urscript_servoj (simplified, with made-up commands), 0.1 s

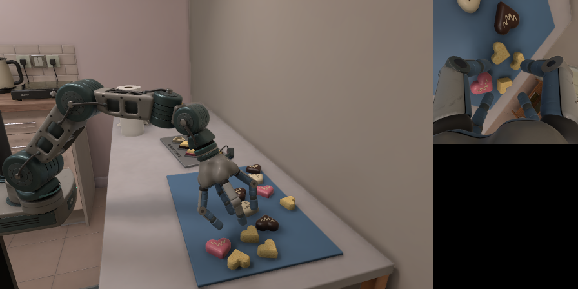R joints 65 -42 34 70 16 48 53, 631 -444 101, 34 -35 -87, -8 -94 34, 80, tips 0 -50 158, 49 0 157, 0 49 157, -49 0 157. Torso joints 578. Base. Camera 394 -1010 517, 29 89 -35, 95 -30 1
servoj([1.1425, -0.7351, 0.5931, 1.2231, 0.2849, 0.8308, 0.9266])
rq_move(128)
set_thumb([0.000, -0.050, 0.158])
set_index([0.049, 0.000, 0.157])
set_middle([0.000, 0.049, 0.157])
set_ring([-0.049, 0.000, 0.157])
set_torso([0.578])
set_base([0.000, 0.000, 0.0000])

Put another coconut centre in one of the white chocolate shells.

servoj([1.0968, -0.6292, 0.6793, 1.1174, 0.3392, 0.8406, 0.9262])
set_thumb([0.000, -0.049, 0.158])
set_base([0.000, 0.000, -0.0001])
